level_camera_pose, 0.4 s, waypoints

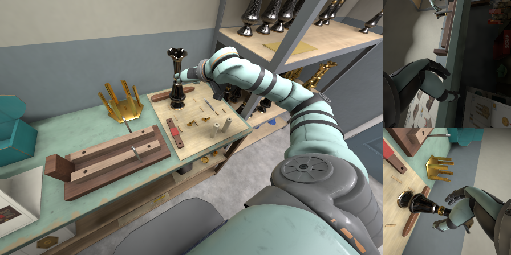R 11 300 453, 2 70 72, -100 0 2, 55, tips 13 5 105, 18 73 106, 4 73 105. L -404 562 -114, -60 50 62, -26 61 -75, 44, tips 13 -10 104, 17 -67 105, 3 -67 105. Base. Head -29 45. Camera 1321, 7 80 60, 100 -8 0
R503575363502570572400500502055t500500500i500500500m500500500 L399640222440550562474561425044t500500500i500500500m500500500 B500500500 E500500

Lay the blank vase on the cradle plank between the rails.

R490575365502570572400500502056
